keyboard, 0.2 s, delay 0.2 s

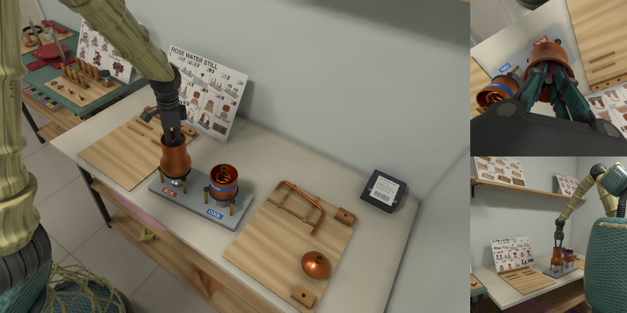R -167 679 709, 0 100 0, -23 -1 97, 17. Base. Camera 913, 4 72 69, 100 -5 0

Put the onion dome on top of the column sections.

> d5 r34 s3
